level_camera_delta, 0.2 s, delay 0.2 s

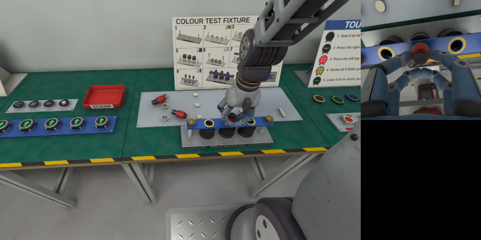R 178 426 347, 0 100 0, 100 0 -5, 25, tips 17 -21 147, 18 20 146, -18 6 142, -18 -6 142. Base. Head -4 51. Camera 546, 0 78 63, 100 0 0

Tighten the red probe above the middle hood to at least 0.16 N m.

R495500501500539500484t502520492i499474488m500489495r500511495 B500500500
